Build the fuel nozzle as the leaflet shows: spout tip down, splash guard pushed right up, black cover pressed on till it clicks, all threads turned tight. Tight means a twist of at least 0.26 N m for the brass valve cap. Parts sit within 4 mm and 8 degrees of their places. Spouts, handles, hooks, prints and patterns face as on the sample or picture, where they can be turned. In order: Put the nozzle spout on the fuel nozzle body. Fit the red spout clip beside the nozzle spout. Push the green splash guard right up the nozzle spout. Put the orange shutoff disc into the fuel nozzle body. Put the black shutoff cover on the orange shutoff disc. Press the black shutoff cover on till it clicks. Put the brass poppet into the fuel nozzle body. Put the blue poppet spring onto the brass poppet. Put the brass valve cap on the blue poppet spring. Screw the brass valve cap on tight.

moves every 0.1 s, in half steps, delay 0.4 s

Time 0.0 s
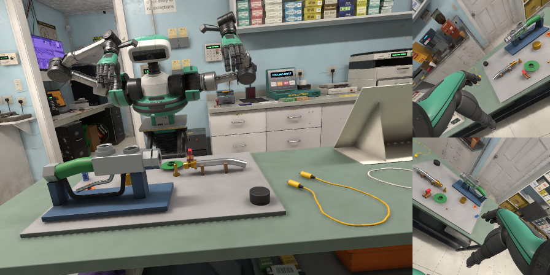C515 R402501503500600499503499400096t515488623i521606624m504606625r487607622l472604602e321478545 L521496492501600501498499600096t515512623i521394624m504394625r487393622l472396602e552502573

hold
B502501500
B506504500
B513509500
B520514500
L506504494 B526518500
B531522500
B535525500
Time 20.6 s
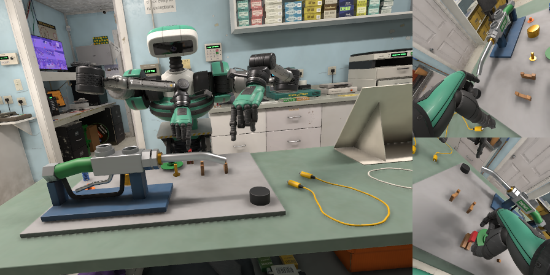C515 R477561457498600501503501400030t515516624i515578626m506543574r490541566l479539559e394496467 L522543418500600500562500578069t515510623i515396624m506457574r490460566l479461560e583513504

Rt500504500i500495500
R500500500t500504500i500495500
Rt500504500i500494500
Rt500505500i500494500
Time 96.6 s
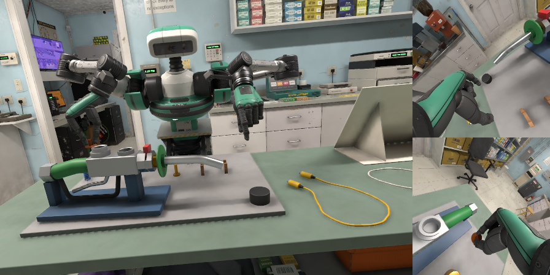C515 R412532409500600500412500453003t514529625i517551625m507544567r490542560l478541554e372482481 L522543418500600500498500600052t515500624i515408625m506457574r490459566l478461560e582500504

R588502444499436499500t502512497i501494498m500501498r500501498l500500499e538512473
R584508446499436499500t502513497l500501498e536520473
R574518453499438499500t502513496i501492497m500501498r500501498e528522478
R561530462499442499500t503515496i502491497m500500498
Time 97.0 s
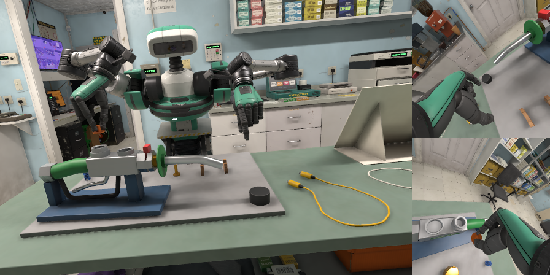C515 R427525400499600501443500418003t514529625i517551625m507544567r490542559l478541554e377480479 L522543418500600500498500600052t515500624i515408625m506457574r490459566l478461560e582500504

R538536476500456497500t503514496r499501498l500500499
R521534487499470496500
R507524496m500500499
R503510500499494499500t502510497i500495498
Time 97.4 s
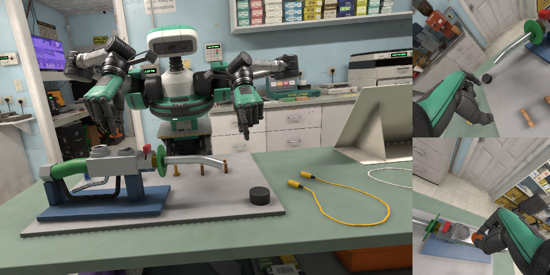C515 R442528391499600500482500402003t515529625i517551625m507545564r490543557l478542552e384484474 L522543418500600500498500600052t515500624i515408625m506457574r490459566l478461560e582500504

Rt502507498i499498499m500500501r500499501l501500501
Rt502508498m500500502r500499502
Rm500500503r500499502l501499502
R499502499499502496500r500500502
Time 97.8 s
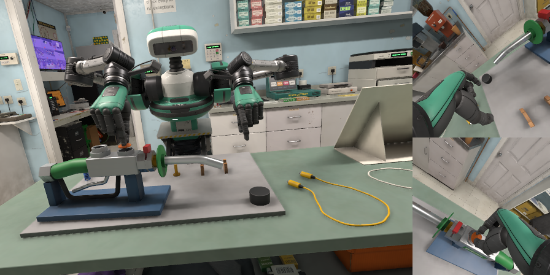C515 R445533389500600500496500400003t515529625i518551625m507545563r489543556l478542551e383487473 L522543418500600500498500600052t515500624i515408625m506457574r490459566l478461560e582500504

R499504496499500493500
R500508497499500493500
R500510497499500496500
R501514499
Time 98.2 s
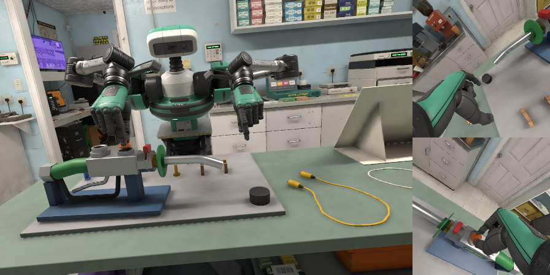C515 R445533389501600500496500400004t516529625i517551625m507545566r490542558l478541553e382487473 L522543418500600500498500600052t515500624i515408625m506457574r490459566l478461560e582500504

R500514500
hold
hold
hold
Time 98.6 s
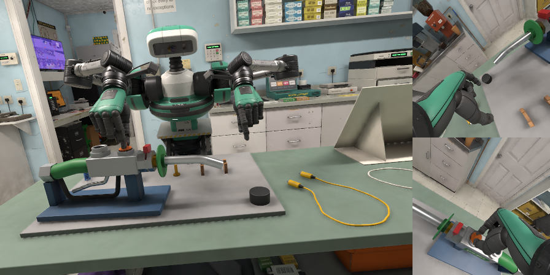C515 R445535388504600499496499400004t516529625i517551625m507545566r490542559l478541553e381489473 L522543418500600500498500600052t515500624i515408625m506457574r490459566l478461560e582500504

Li501499500m500500501
Lt500503501i503496501m499499512
Lt500507500i505492500m498489532
Lt500510499i506490499m499460546
Lt501509498i506492499m501441536
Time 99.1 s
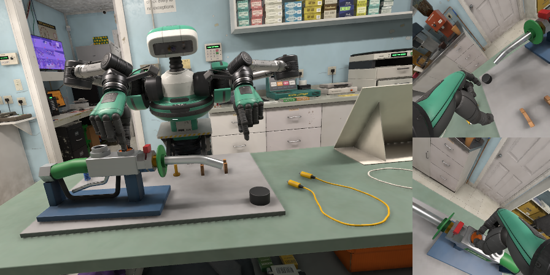C515 R445536388504600499496499400004t516529624i517551625m507545566r490542559l478541553e381489473 L522543418500600500498500600052t515500624i515408625m506457574r490459566l478461560e582500504

Li504495499m502456516
Lm502475502
Rt500509498m500499501r500499501l500500501 Lt500501500m500490500
Lm500494500
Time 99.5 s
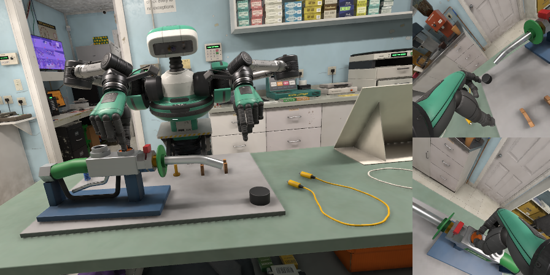C515 R445536388504600499496499400004t516529624i517551625m507545566r490542559l478541553e381489473 L522543418500600500498500600087t515510624i522396625m505420623r490459566l478461560e582500504

hold
hold
R500502500t500505499i500499500 L502508484500498500500t500490502i500503500m500505500
Rt500501500i500500501 L503520463500494500500t500488502i500509500m500510500
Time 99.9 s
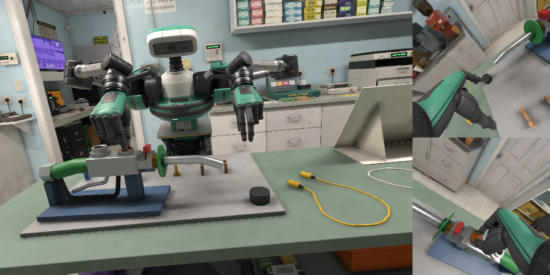C515 R445536388504600499496499400003t515529624i517551625m507544567r490541560l478541554e381489473 L522543418500600500498500600096t515513623i523398625m506394626r490459566l478461560e582500504

Rt500499500i500501500 L506534438501490501500t500493501m500512500
R500500500t500498500i500501500 L508544419500486500500t500497500m500505500
R500482500t500497500i499502501 L509552407500484500500t500498500m500504500
R504464507501498499500t500496500i499504501 L509554404499484499500t500497500e447514437
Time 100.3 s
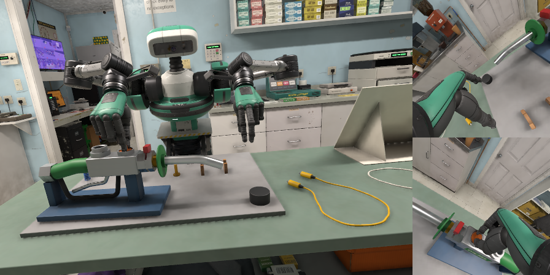C515 R445536388504600499496499400003t515529624i516552626m507544567r490541560l478541554e381490473 L523545415500600500496500600088t515504625i523403627m506399625r490459566l478461560e580500502

R517462534500486500500t500492500i498512500m500500502r500500502l500500501e487480513 L511550408499486499500t500493501i500504501m500505500l500500499e445510444
R533478565499472501500t500489500i498519500m500500505r500499503l501499503e472482520 L511544417497486500500t500500499i500501500m500501500l501500500
R545500588499462501500t500489500i499518499m500500502r500498503l501499504e464490521 L508534436497488500500t500497500i500502500m500502500
R549520598500460503500t500495500i500511499m500500502r500499503l501499503 L503524455497492500500t500487500i500506500m500507499r500500498l500500498
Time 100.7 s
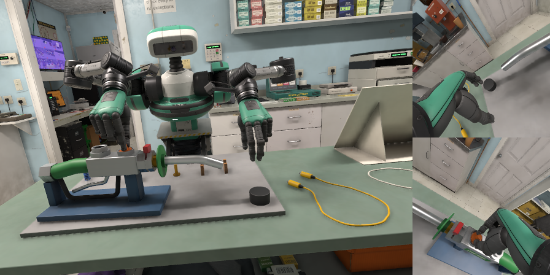C515 R445533388505600499497499400007t515526624i516554626m507544567r490541560l478541554e381489473 L524555397500600501486499599078t515500625i523407626m506407625r490459566l478461560e572503490

R550536599501458501500t501500500m499500502 L502512476t500501500i500498500m500499500r500500501l500500501
R550542597501456501500t500503500m499500504r500500502l500500501 Lr500500501l500500501
R547556591501454501500t500504500i500499500r500500502l500500501
R543568584500454503500t500504500i500499500e489522500
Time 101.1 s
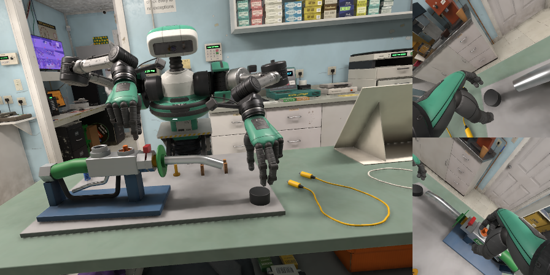C515 R453533404503600499520499402028t515515624i515573625m507544570r490540563l479539558e375486477 L526563384500600501478499598068t515494625i523411626m506411625r490459565l479461559e562506482

R536580568500456503500t500503500
R528582554501460501500
R518568538501470501500
R511546526500480500500
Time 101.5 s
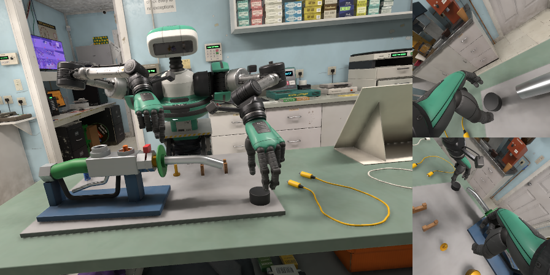C515 R463544422501600500549499413025t515519624i515573625m506543574r490540566l478539559e371491478 L526563382500600500478500598076t515498625i523407626m506408625r490459566l479461560e562506481

R507522513
hold
hold
hold
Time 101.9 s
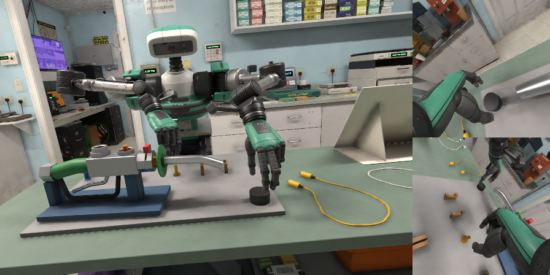C515 R467558431500600500567500426023t515520624i515573625m506543574r490540566l478539559e370497477 L526563382500600500478500598076t515498625i523407626m506408625r490459566l479461560e562506481

L499512504t500496500i500503500m500505500
L496526507500498500500
L496538507i500503500m500505500
L497538503t500497500i500503500m500505500
L499534501t500497500i500503500m500505500
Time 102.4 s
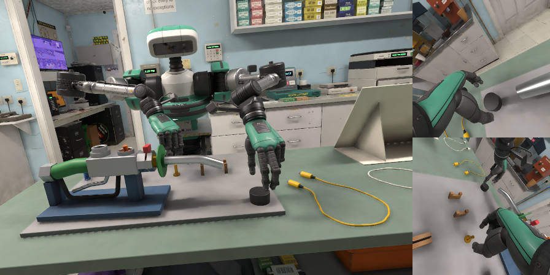C515 R467559431500600500568500427023t515520624i515573625m506543574r490540566l478539559e370497477 L526564382500600500478500598074t515498625i523408626m506409625r490459566l479461560e562506481

L500526503t499497500i500503500m500505500
L501514501t499497500i500503500m500505500
Lt500497500i500503500m500505500
L500500500t500497500i500504500m500505500
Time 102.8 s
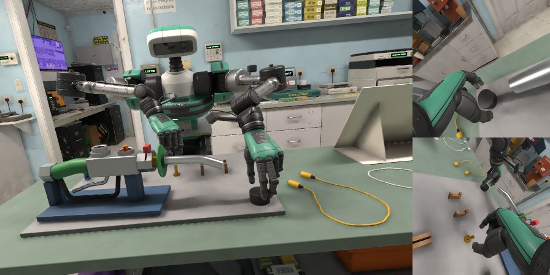C515 R467559431500600500568500427023t515520624i515573625m506543574r490540566l478539559e370497477 L525571383500600500477500597064t516493625i523412626m506416626r490459566l479461560e562510481

Lt500496500m500505500
Li500504500m500505500
Lt500496500i500504500m500506500
Lt500496500i500504500m500502500
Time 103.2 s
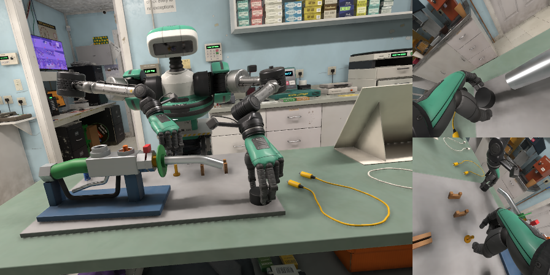C515 R467559431500600500568500427023t515520624i515573625m506543574r490540566l478539559e370497477 L526573384500600500477500597056t515490625i523416626m506422626r490459566l479461560e562510481

Lt500501500i500505500m500500499
Li500505500
Li500506500
Li500506500
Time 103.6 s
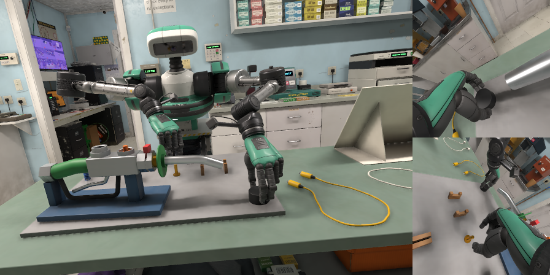C515 R467559431500600500568500427023t515520624i515573625m506543574r490540566l478539559e370497477 L525573383500600500477500597049t515488625i523421626m506426626r490459566l479461560e562510481

L500496500i500506500
L500480500t501490499i500504499m500503500r500500499l500500499
L499458501t502472495i499510497m500511497r500500497l500500498
L499428501500502500500t504458488i498518494m500517494l501500497e504468504
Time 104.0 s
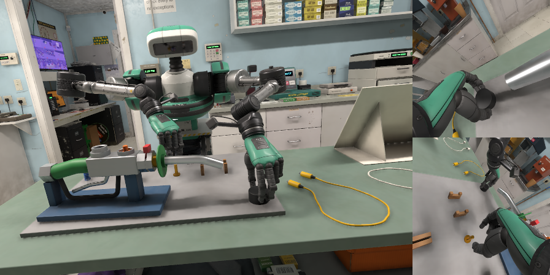C515 R467559431500600500568500427023t515520624i515573625m506543574r490540566l478539559e370497477 L525573383500600500477500597048t515489625i523427626m506426625r490459566l479461560e562510481

L499406501500504500500t504457487i498522493m499519493r500500497e504456507
L496392501500506500500t504457486i497525492m499521492r500500497l501499497
L494388503500508500500
L489388503501508499500t503464490i497521494m500517494r500500497l500500498
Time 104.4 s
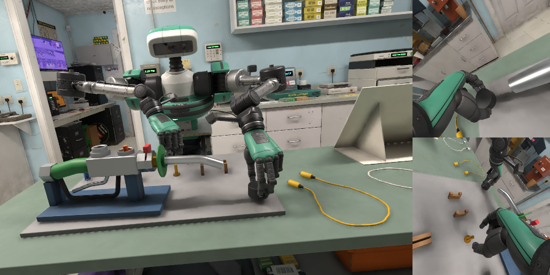C515 R467559431500600500568500427023t515520624i515573625m506543574r490540566l478539559e370497477 L525566383500600500477500597043t515485624i524427626m506428625r490459564l479461558e562507482

L480390503501508499500t502469492i498518495m500514495r500500497l500500498
L456400504500508500500l500500498e473458490
L433414507500508500500t502468492r500499497l500499498
L409440508500508500500
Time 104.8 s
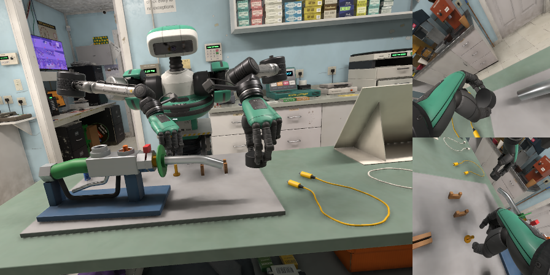C515 R467559431500600500568500427023t515520624i515573625m506543574r490540566l478539559e370497477 L524544384500600500482500598042t515485624i523428625m506428625r490459561l479460555e562499482

L395466508500508500500
L390486508500508500500r499499499l500499499e444488474
L387494508500508500500e438484477
L385500509500508500500
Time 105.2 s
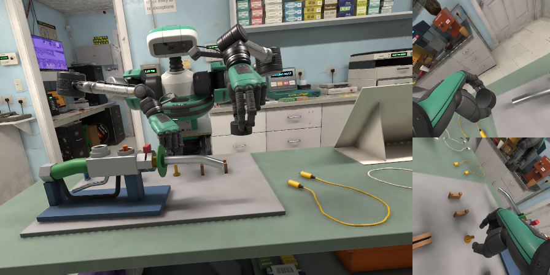C515 R467559431500600500568500427023t515520624i515573625m506543574r490540566l478539559e370497477 L512526385500600500488500599043t515486624i523428625m506428625r491459557l479459552e555492480

L384500510500508500500
L387504510500506500500
L387500508499506501500
L387500508499506501500e418496488
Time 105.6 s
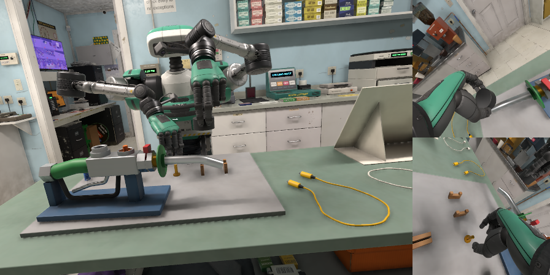C515 R467558431500600500568500427023t515520624i515573625m506543574r490540566l478539559e370496477 L489524386500600500493500600043t515486624i523428625m506428625r490458556l478458551e543489475

L387500510500508500500e410492494
L392502510500508500500
L402504509499506501500
L431516506499504501500
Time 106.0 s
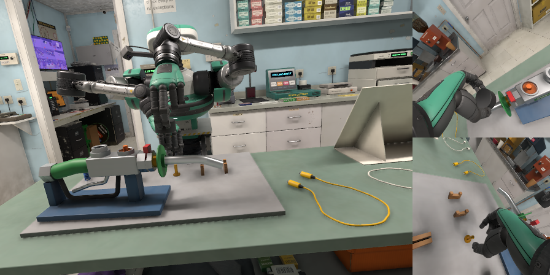C515 R467559431500600500568500427023t515520624i515573625m506543574r490540566l478539559e370497477 L466525388500600500498500600043t515486624i523428625m506428625r490458556l478458551e527489471

L460520502500504500500
L486516500500502500500
hold
hold
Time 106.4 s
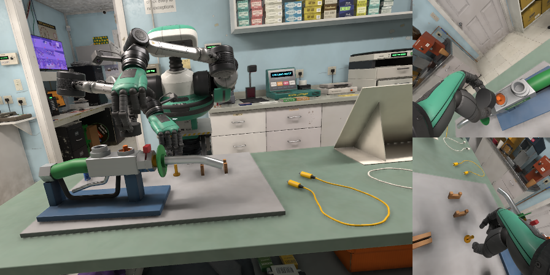C515 R467559431500600500568500427023t515520624i515573625m506543574r490540566l478539559e370497477 L447526389500600500502500600043t515486624i523428625m506428625r490458556l478458551e510490471

hold
L499508501499500499500
L497516503499500496500
L497524503499500496500
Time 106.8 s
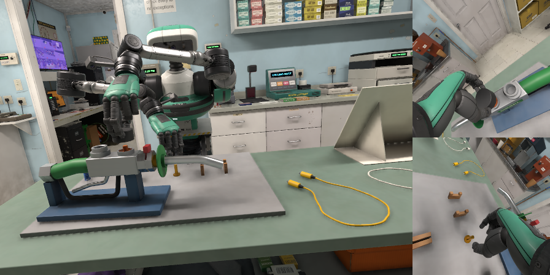C515 R467559431500600500568500427023t515520624i515573625m506543574r490540566l478539559e370497477 L445529389500600500503500600043t515486624i523428625m506428625r490458556l478458551e509491471

L499524501
L501526501
L501526501
L501526501
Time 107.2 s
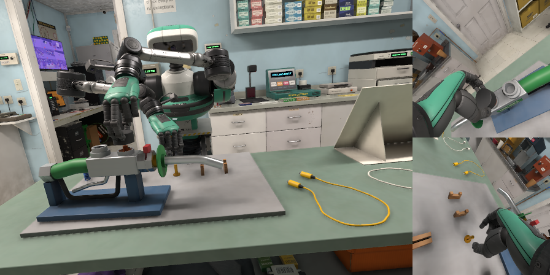C515 R467559431500600500568500427023t515520624i515573625m506543574r490540566l478539559e370497477 L444531390502600499503501600043t515486624i523428625m506428625r490458556l478458551e509492471

L500526503
L500526503
L500530506t502466491i498519495m500515495r500499499e504520493
L500530503t503463489i498521494m500518494e506524494
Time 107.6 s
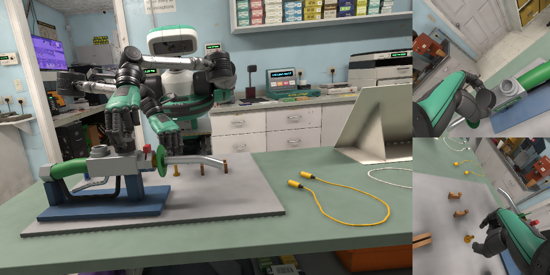C515 R467559431500600500568500427023t515520624i515573625m506543574r490540566l478539559e370497477 L445537390502600499503501600043t515486624i523428625m506428625r490458556l478458551e510494470

Lt504459487i498523494m499520494e506516497
Lt505457486i497524493m499521493
Li497524493
hold
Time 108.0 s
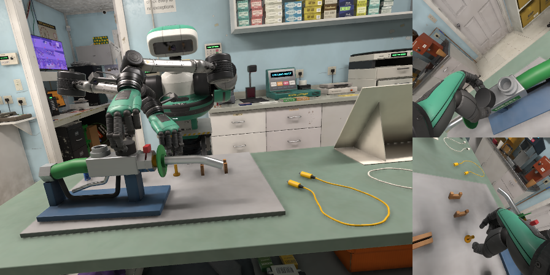C515 R467559432500600500568500427023t515520624i515573625m506543574r490540566l478539559e370497477 L445538390502600498503502600042t514484624i524427625m506428624r490457556l478458551e511496469

L500518500
L500508500
L500500500
L500492500
hold
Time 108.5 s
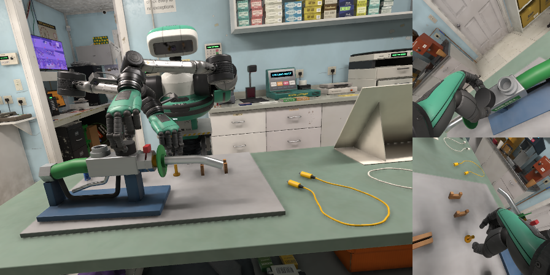C515 R467559432500600500568500427023t515520624i515573625m506543574r490540566l478539559e370497477 L445538390502600498503502600042t514484624i524427625m506428624r490457556l478458551e511496469

Lt504460487i497522494m499518494
Lt503467492i498518496m500514496l500500499
Lt503468492i498517496
Lt502476495i499514497m500511497
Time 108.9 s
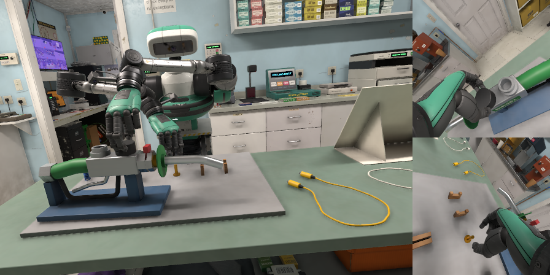C515 R467559431500600500568500427023t515520624i515573625m506543574r490540566l478539559e370497477 L445537390502600499503501600042t515485624i524428625m506428625r490457556l478458551e510496470

Lt501492499i499505499m499504499l500500501
Lt500501500i499500500m499500500
Lt500501500i499499500m500499500
Lt500501500i500498500m500499500
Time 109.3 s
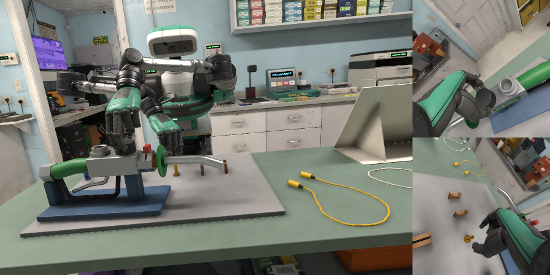C515 R467559431500600500568500427023t515520624i515573625m506543574r490540566l478539559e370497477 L445537390502600499503501600043t515485624i524427626m506428625r490457556l478458550e510496470

Lt500501500i500498500m500498500
Lt500504500i500495500m500495500r500501502l501500501
Li500493500m500492500
L500498500t500501500r500501505l501502504
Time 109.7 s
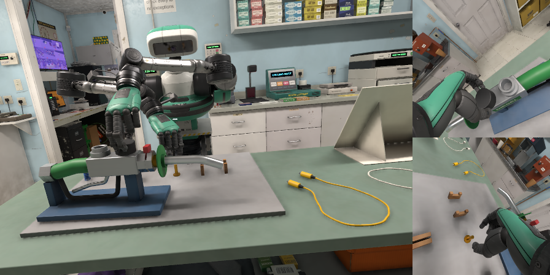C515 R467559431500600500568500427023t515520624i515573625m506543574r490540566l478539559e370497477 L445537390502600499503501600047t515488624i523425626m506426625r490457556l478458551e510496470

Lt500499500m501497500l501503504
Lt500498500r500503504l500502505
Lr500501505l500500504
hold
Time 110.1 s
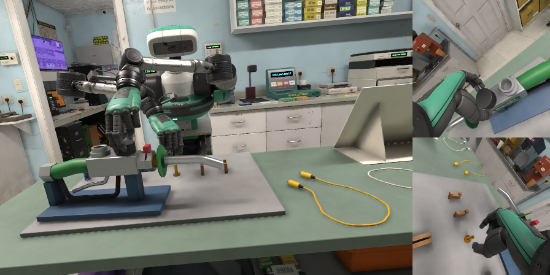C515 R467559431500600500568500427023t515520624i515573625m506543574r490540566l478539559e370497477 L445537390502600499503501600057t515491624i524419626m506419626r490458558l478459552e510496470

Lr500499503l501500502
L500498500
L500488503r500500501
L499476504
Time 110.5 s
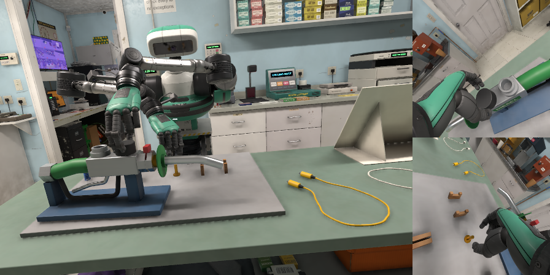C515 R467559431500600500568500427023t515520624i515573625m506543574r490540566l478539559e370497477 L445537390502600499503501600056t515489624i524418626m507418625r490460564l478461558e510496470

L499470504
L497472503
L499482501
hold
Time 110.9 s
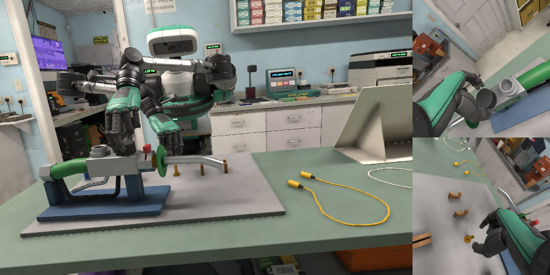C515 R467559431500600500568500427023t515520624i515573625m506543574r490540566l478539559e370497477 L444535390502600499503501600056t515489624i524418626m507418625r490460566l479461560e510495470

hold
hold
Lt500494500i500505500m500506500
Lt500489500i500510500m500512500
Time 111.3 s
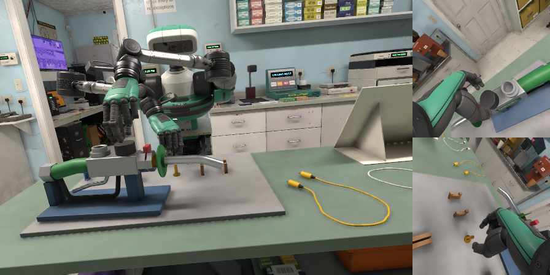C515 R467559431500600500568500427023t515520624i515573625m506543574r490540566l478539559e370497477 L444531390502600499503501600056t515489624i524418626m507418625r490460566l479461560e509493470

Lt500488500i500512500m500512500
Lt500489500i500513500m500513500
Lt500490500i500507500m500506500
Lt500497500i500506500m500505500
Lt500496500
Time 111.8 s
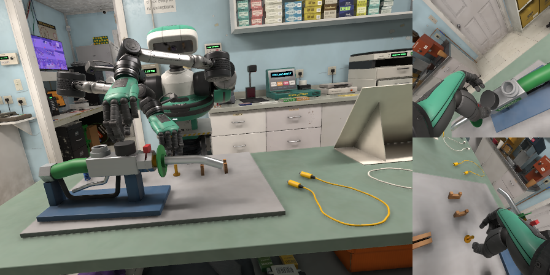C515 R467559431500600500568500427023t515520624i515573625m506543574r490540566l478539559e370497477 L444531390502600499503501600037t515480624i524427626m507428626r490460566l479461560e509493470

Lt501495499i500505499m500504499r500500499
Lt500498500i500501500m500501500r499500500
Lr500500501
Li500499500m500499500r500500501
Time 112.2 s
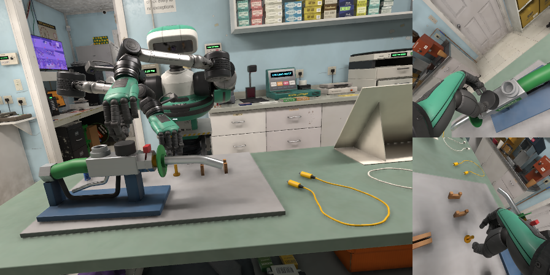C515 R467559431500600500568500427023t515520624i515573625m506543574r490540566l478539559e370497477 L444531390502600499503501600021t515472625i524436626m507436626r490460566l479461560e509493470

L500502503
hold
hold
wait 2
L500504500
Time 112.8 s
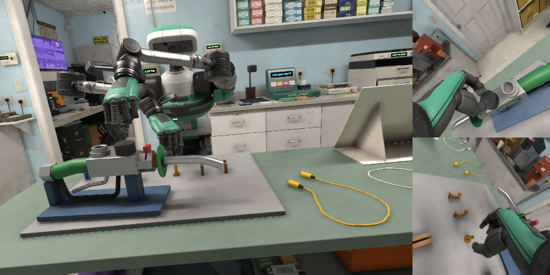C515 R467559431500600500568500427023t515520624i515573625m506543574r490540566l478539559e370497477 L444531391502600499503501600018t515470625i524437626m507437625r490460566l479461560e509494470

L500514500
L500522503
L500524503
L500526503
L501534501
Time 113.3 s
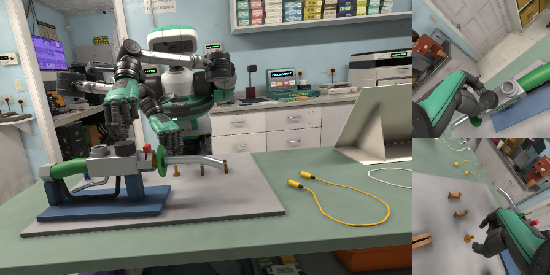C515 R467559431500600500568500427023t515520624i515573625m506543574r490540566l478539559e370497477 L444532390502600499503501600018t515470625i524437626m507437625r490460566l479461560e509494470

L500538500
hold
hold
Lt500503501i500503499
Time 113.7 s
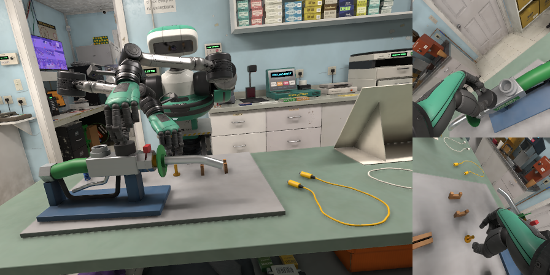C515 R467558432500600500568500427023t515520624i515573625m506543574r490540566l478539559e370497477 L444533391501600498503502600017t515469624i524436626m507437625r490460566l479461560e510495470

hold
R499508493t500505500i500496500 Lt501511501i500497499m500494500
R500522492 Lt501518501i500490499m500487500
R499534490t500505500i500496500 L500536497t501524501i500486500m500483500
R500536492t500505500i500496500 Lt501527502i500485501m500484501
R500534494t500504500i500496500e504508496 L500524500t501529502i500485501m500486501
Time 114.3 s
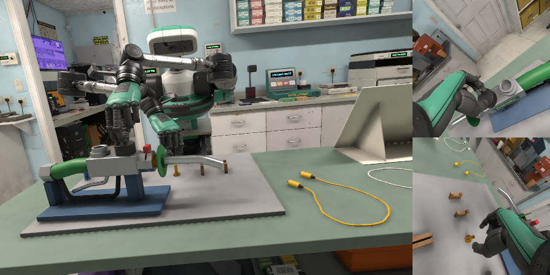C515 R467558432500600500568500427023t515520624i515573625m506543574r490540566l478539559e370497477 L444534391501600498503502600017t515468624i524435625m507437625r490460566l479461560e511495470

R500532497t500505500i500495500 L497508503t501530502i500496501m500496501
R500522497t500505500i500495500 L504484504500500503500t500532502i500503500m500504500e517486503
R500508500t500504500i500495500 L521454502496500510500t500510500i500505500m500506500
Rt500505500i500495500 L552452502496502521500t499490501
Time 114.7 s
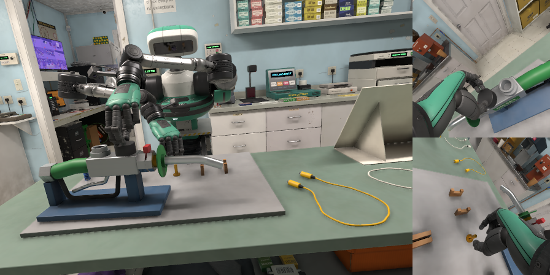C515 R467565431500600500568500427014t515527625i516568625m506543574r490540566l478539559e371500476 L444534391501600498503502600036t516471621i524421625m506420625r490460566l479461560e510495470

Rt500505500i500495500 L581488499497502531500t499485501
Rt499505500i500495500 L603520494498502538500t499489500
Rt500505500i501495500 L609534491498502541500e647550524
Rt500501500i501494500 L609534494500504542500e633552535
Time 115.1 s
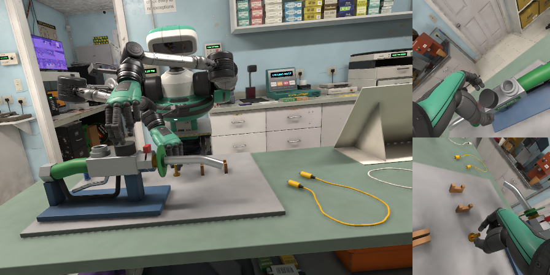C515 R467569430500600500568500427006t515532625i516562626m506544574r490540566l478539559e371501475 L446529391497600498503502600061t516498624i524422625m506422625r490460566l479461560e518493470

Rt501505499i501495499 L606534497501504541500t500499500e617556545
Rt501509497i501492497m500500497r500501498l501500498 L602532495500502540500e599556549
Rr500500497 L596532495500502537500e580552547
R499492499t500506498m500500497r500500497l501500497 L579526495498502530500e558540539
